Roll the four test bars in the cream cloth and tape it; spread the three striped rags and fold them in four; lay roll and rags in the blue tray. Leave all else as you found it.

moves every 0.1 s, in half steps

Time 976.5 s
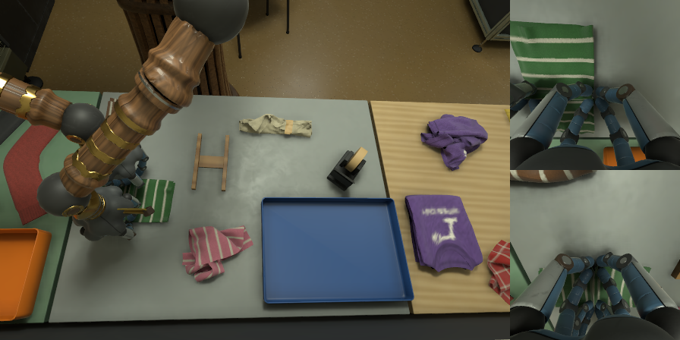C568 R424697321501600498571497429014t500485679i517500679m500519680r480500679e343564346 L424697286500600501571501430013t500515679i519500679m500482679r486500679e491572345

R500504500499500502500t500505500i494500500m500494500r506500500 Lt500495500m500505500r506500500
R500502500t500505500i494500500m500494500r505500500 L502502505502500501500t500495500i495500500m500505500r506500499
R500504500500500500500t500506499i493500499m500494499r506501499 L501504507t500494500i494500500m500506500r508500501
Rt500506499i491500500m500493499r507501499 Lt500493499i493500499m500507499r509500500
R499504502500500500500t500507499i491500500m499498499r502502499 Lt500491499i492500498m500502498r509500498
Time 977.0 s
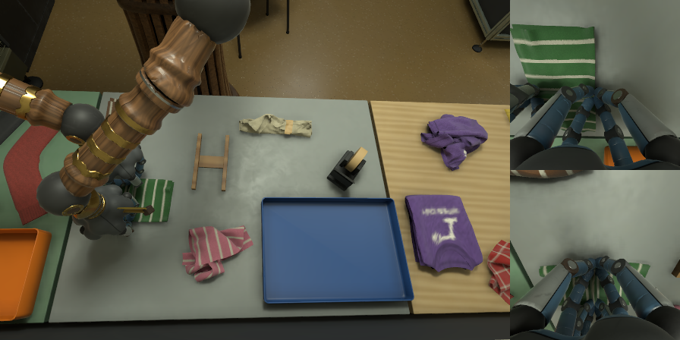C568 R424696320501600497571497430003t500490680i511500681m501513680r485498680e343564346 L424696287500600502571501430006t500512682i515500681m500486681r492500683e491571345

Rt500508500i491500499 Lt500490498i490500499
Rt500510498i490499496m499491496r509501496 Lt500488496i490500495m501511495r511500495
R501508503t500517489i475499487m500476487r523501488 Lt500481488i477500486m501525487r526502486
Rt500526481i461499475m500463476r535501478 Lt500473481i466500474m501537477r540502474
Rt500530477i455498468m499459470r539501472 Lt500469477i461499470m501541471r545502468
